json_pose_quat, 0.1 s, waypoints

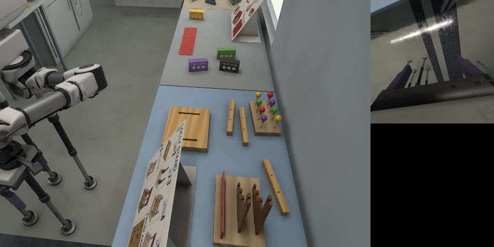R 524 -412 208, 0 0 -100, 0 -100 0, 110. Base. Camera 1025 -717 856, -13 69 -71, 98 18 -1
{"arm": {"position": [0.524, -0.412, 0.208], "rotation": [0.000, -1.000, 0.000, 0.000], "gripper": 0.110}, "base": [0.000, 0.000, 0.000]}

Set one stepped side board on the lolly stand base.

{"arm": {"position": [0.524, -0.412, 0.212]}}
